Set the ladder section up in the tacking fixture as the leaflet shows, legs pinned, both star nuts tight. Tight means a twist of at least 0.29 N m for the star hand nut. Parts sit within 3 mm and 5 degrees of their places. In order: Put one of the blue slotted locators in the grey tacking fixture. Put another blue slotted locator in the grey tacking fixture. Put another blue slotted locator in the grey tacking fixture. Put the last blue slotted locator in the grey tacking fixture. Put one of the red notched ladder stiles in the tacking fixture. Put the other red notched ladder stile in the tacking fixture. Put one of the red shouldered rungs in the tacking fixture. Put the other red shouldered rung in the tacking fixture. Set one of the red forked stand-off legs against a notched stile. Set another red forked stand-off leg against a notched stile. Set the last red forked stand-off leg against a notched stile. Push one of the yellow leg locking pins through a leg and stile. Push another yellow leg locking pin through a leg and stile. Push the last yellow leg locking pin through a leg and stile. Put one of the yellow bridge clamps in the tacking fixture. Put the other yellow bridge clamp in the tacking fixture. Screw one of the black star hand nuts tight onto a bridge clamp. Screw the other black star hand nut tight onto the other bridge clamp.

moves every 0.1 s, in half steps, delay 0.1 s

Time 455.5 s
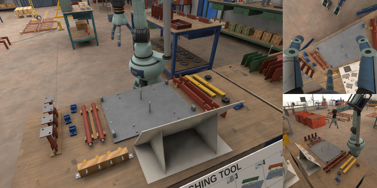C535 R469579507501600500579499439142t500418647i571541647m429541647e492506590

hold
B501500503
B503501509
B506502519
B509503529
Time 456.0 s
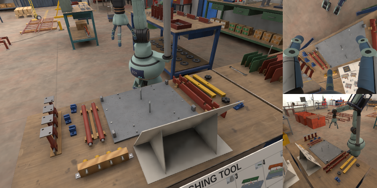C535 R470579506501600500581499441142t500418647i571541647m429541647e492506590

B511504537
B514505545
B517506553
B518507560
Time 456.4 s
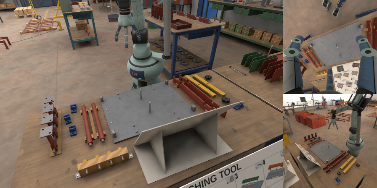C535 R479579498501600500587499451142t500418647i571541647m429541647e491506585

B520508566
B522509571
B523509575
B523509578
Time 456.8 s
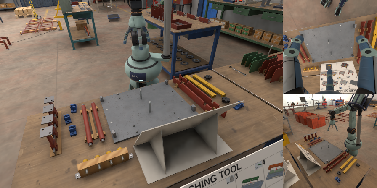C535 R496579487501600500595500470142t500418647i571541647m429541647e490506575

B524510579
B524510578
B524510578
B523509577
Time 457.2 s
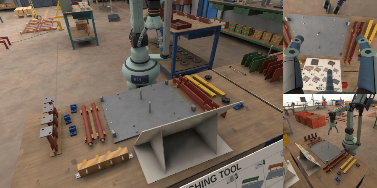C535 R519579479500600500600500494142t500418647i571541647m429541647e491506563

B522509574
B521508571
B520508566
B518507559
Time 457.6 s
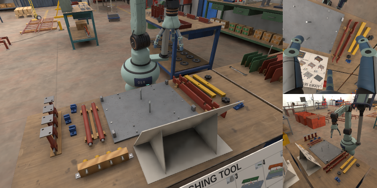C535 R541579478500600500599500517142t500418647i571541647m429541647e495506552

B516506551
B514505544
B511504536
B508503528
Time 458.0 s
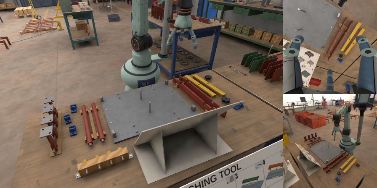C535 R555579479500600500595500531142t500418647i571541647m429541647e499506545

B506502518
B503500509
hold
hold
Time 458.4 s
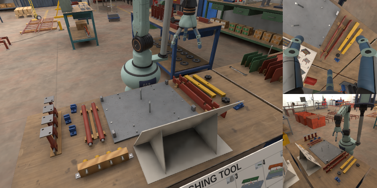C535 R560579479500600501593499536142t500418647i571541647m429541647e501506543

hold
hold
hold
hold
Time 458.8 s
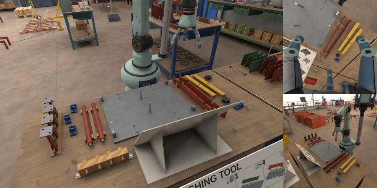C535 R560579480501600501593499536142t500418647i571541647m429541647e501506543

hold
R477500490500502500500t500508500i493496500m507496500
R451500478500504500500t500512500i490494500m510494500
R427500468500506500500t500511500i490494500m510494500
R413500461500508500500t500509499i491495499m509495499
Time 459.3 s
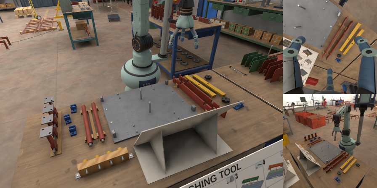C535 R554579477501600501594499534134t500425647i565537647m435537647e500506545

R404500457501512502500t500506500i491495500m509495500
R402500458499512502500t500505500i490495500m510495500
R404500457499512502500t500505500i490494500m510494500
R401500456501514502500t500507500i490494500m510494500
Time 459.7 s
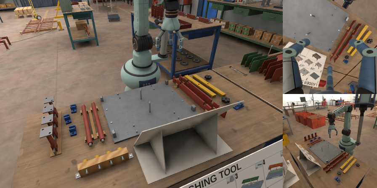C535 R534579468501600501596498527110t500435647i554531647m446531647e501505548

R401500456501514502500t500508500i490494500m510494500
R401500456499516502500t500508500i490494500m510494500
R404500457499516504500t500508500i490494500m510494500
R408500458499514504500t500508500i490494500m510494500
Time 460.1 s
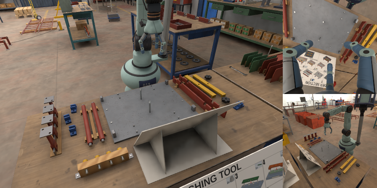C535 R512579459502600501599498516087t500443647i542524647m458524647e504506545

R427502466499512502500t500509500i495497500m505497500
R446502475501510502500t500511500i496498500m504498500
R449500478501510502500t500512500
R442500476499510502500t500502500i495497499m505497499
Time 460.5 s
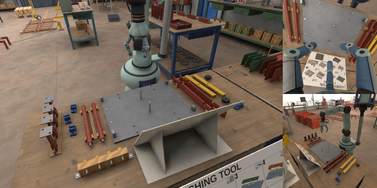C535 R495579451501600501600499507067t500454647i534520647m466520647e504507537

R425500474499512502500t500507498i487492496m513492496
R410500472501516502500t500503499i496498499m504498499
R406500475500518500500t500511498i492495498m508495498
R410500480498516501500t500501501i507504502m493504502
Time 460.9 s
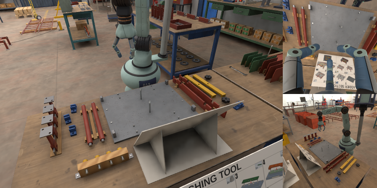C535 R479579446501600501600499497048t500462646i525514645m475514645e502508529

R406500488499516502500t500499501
R398500492501518502500
R395500495501520502500
R392502500501520502500
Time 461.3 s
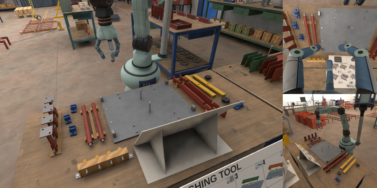C535 R458579443501600500599499484056t500464646i531518646m469518646e495510521

R392502508501518502500
R395500511499518502500
R396500513499518502500
R394502516501518502500
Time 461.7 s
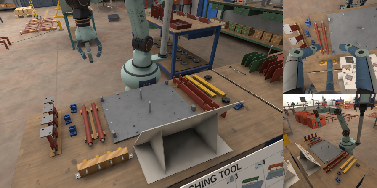C535 R434579444501600500595499470058t500463647i532518647m468518647e485514514

R396508515501518502500
R403516515501518502500
R421522513501514502500
R436526509501512502500
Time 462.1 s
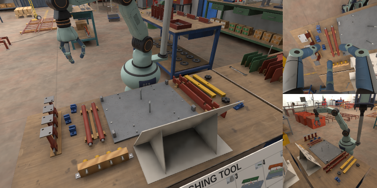C535 R409581448501600500590499456058t500463647i532518647m468518647e470521508

R442538507499512502500
R444552509499512502500
R453566508500512500500
R462578504500512500500
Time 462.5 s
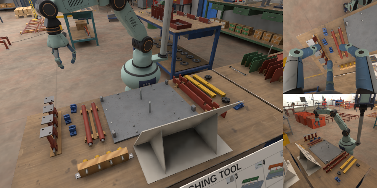C535 R397589450500600500586500449058t500463647i532518647m468518647e463525506

R474588503501514502500
R484598502499514502500
R492602502498514501500
R498606501500512500500
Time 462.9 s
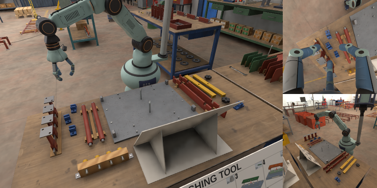C535 R391609450500600500580500440058t500463647i532518647m468518647e458530504

R499606498501512502500
R500608500501512502500
R502602499498510501500
R502596499498508501500
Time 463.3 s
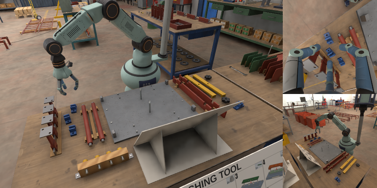C535 R391632451500600501574500433058t500463647i532518647m468518647e454535499

R500578500
R500554500500504500500
R501526502
hold
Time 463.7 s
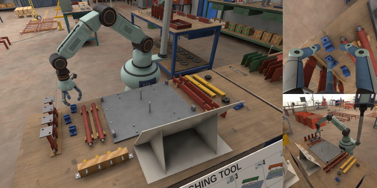C535 R391651451501600500571500429058t500463647i532518647m468518647e450542496

R500500500
hold
R499504498t500505500i496498500m504498500
R496520499499500502500
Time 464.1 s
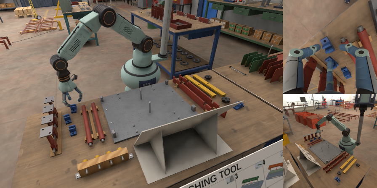C535 R391651451500600500571500429058t500463647i532518647m468518647e450542496

R493538498t500505500i496498500m504498500
R498546499t500505500i496498500m504498500
R499540498t500505500i496498500m504498500
R500524500t500505500i496498500m504498500
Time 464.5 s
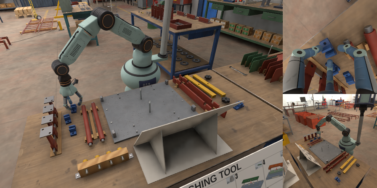C535 R390659450500600500571500429046t500470646i527516647m473516647e448546494

Rt500505500i496497500m504498500
Rt500505500i496497500m504497500
Rt500505500i496497500m504497500
Rt500499500i496498500m504497500
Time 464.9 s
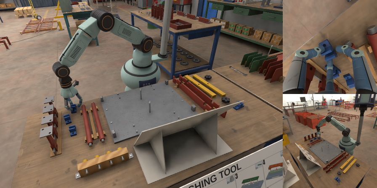C535 R390661450499600500571500429035t500475647i523513647m477513647e447547493

Rt500499500i496498500m504498500
Ri496498500m500500499
Ri496498500
Ri496498500m499500500
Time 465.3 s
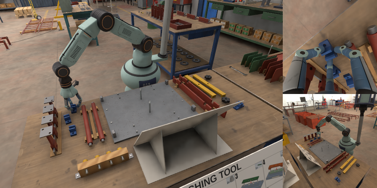C535 R390661450499600500571500429031t500475647i518510647m479512646e447547493

Ri496498500
Ri496498500m499500501
Ri495497500
Ri495497500
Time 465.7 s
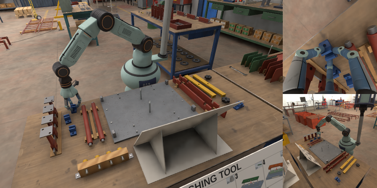C535 R390661450499600500571500429029t500475647i515508647m478512647e447547493

Rt500506498i493496496m508496497
Rt500510496i490494493m513493494
hold
Rt500511496i489494493m514491494
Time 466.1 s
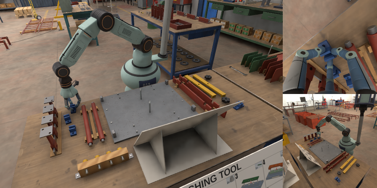C535 R390661450499600500571500429022t500477646i510506645m481512646e447547493

Rt500513495i487493492m515490492
hold
Rt500512495
Ri488493493m514489492
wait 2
R500478500
R502456501
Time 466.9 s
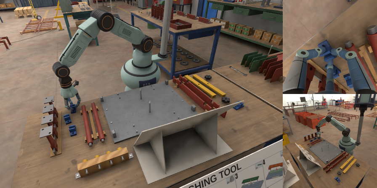C535 R390661450499600500571500429021t500478646i510506645m481512646e447547493

R512440505500498500500
R523436510t500514493i487492491m517487490
R540440516500498500500t500516493i484491490m519486489
R556452522500496500500t500518491i482490488m521485487
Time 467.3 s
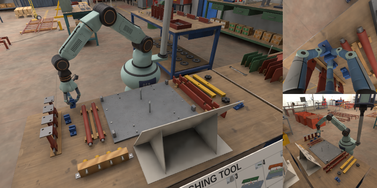C535 R393649451499600499571500430021t500478646i510505645m481512646e451540496

R565464526i483490488
R569474527501498498500m521484487
R579482531501496498500i484491489
R588488537500494500500
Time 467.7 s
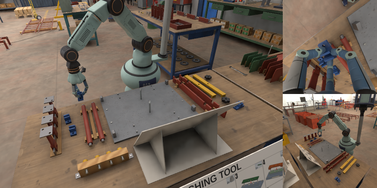C535 R408641457499600499573500432020t500478646i509505644m482511646e465526503

R595492539500494500500
R595496539
R595500537501496498500
R592500536501494498500
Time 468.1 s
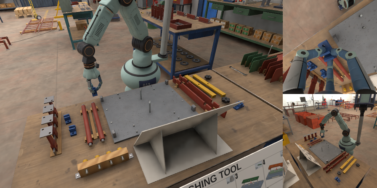C535 R427640465499600499575500434020t500478646i509505644m482511646e476519509

R593502537
R591504538500496500500m520483486
R583510534
R570514529501498498500
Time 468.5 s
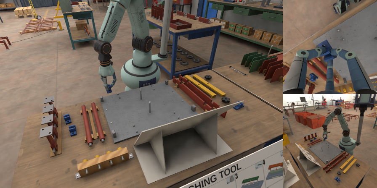C535 R447640473499600499577500437020t500478646i509505644m482511646e487513516

R546514519501498498500
R523514508i485491490
R509514504
R504514501
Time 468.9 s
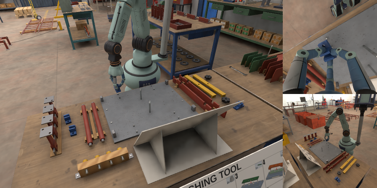C535 R458644477499600500578500438020t500478646i509505644m481511646e491512518

R502508499
R500502500
hold
hold
R500514500499500502500
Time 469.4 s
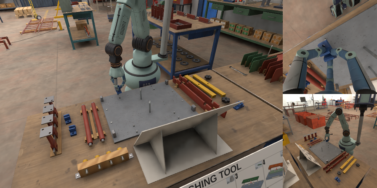C535 R459646477500600500578500438020t500478646i509505644m481511646e491512517

R502528499498500507500
R502534501498500507500t500518491i486492491m520482486
R502532501498500507500
R501526502
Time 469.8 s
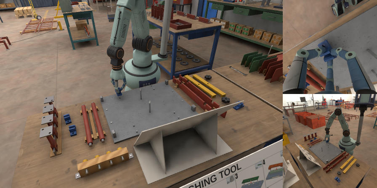C535 R459652478496600499578502438020t500478646i509505644m481511646e489514513

R501520502499502502500
R500518500
R500516500
R500508500
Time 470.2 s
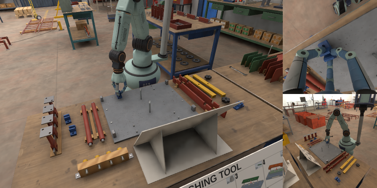C535 R459657478494600498578503437020t500478646i509505644m481511646e487516509

R500502500
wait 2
R500498500
hold
Rt500519490i487492492m520481485
hold
R500500500t500512495i492495496m513489493
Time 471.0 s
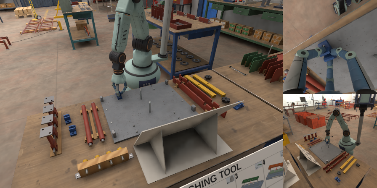C535 R459658478494600498578503437020t500478645i509505644m481511646e487517508

Rt500502499i498499499m502498499
Rt500498500i501501500m499501500
Rt500496500i503502500m497502500
Rt500494500i510505500m495503500
Rt500492500i516509501m493503500
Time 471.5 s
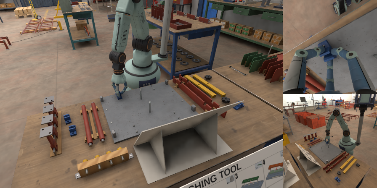C535 R459658478494600498578503437028t500474646i512507645m478513646e487517508

Rt500496500m496502500
Rt500500501i508505502
Rm501500501
hold
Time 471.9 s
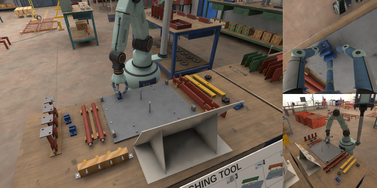C535 R459658478494600498578503437043t500470646i525514646m474515646e487517508

hold
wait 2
R500484500t500492500i507504500m493504500
R498466499
R490460494
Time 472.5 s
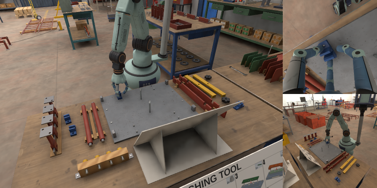C535 R459657478494600498578503437044t500470647i526515647m474515647e488516509

R480466487500498500500
R457474470498498501500
R436478455496498501500
R424486446496498501500
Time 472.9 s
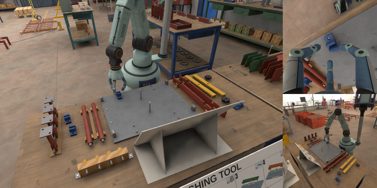C535 R454649474494600497578503438058t500463647i532518647m468519647e488514513

R419492443496496501500
R416496442497496503500
R416498442495496503500
R416500442493496504500
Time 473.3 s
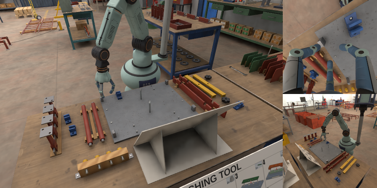C535 R436647462493600494580502440058t500463647i532518647m468519647e480519507

R416500442493496504500
R416500442493496504500
R414500442495496503500
R416502442495496503500
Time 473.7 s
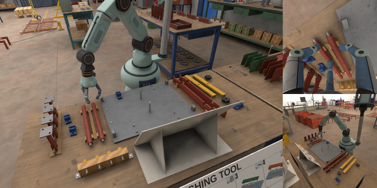C535 R415647447492599489582500443058t500463647i532518647m468519647e466529499

R416502442495496503500
R421502444495496503500
R428502449494498502500
R447504462496498501500
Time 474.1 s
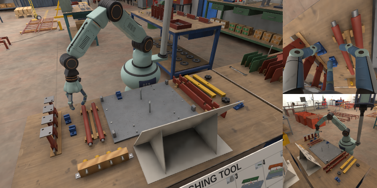C535 R398647436491599486583500445058t500463647i532518647m468519647e458537494

R464508474
R481514484497500503500
R494520493
R499514498
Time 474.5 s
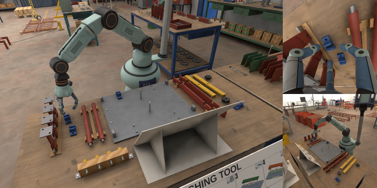C535 R390649430490598484584500446058t500463647i532518647m468519647e452545491

R500506500
hold
hold
R499520496t500506500i495497500m505497500
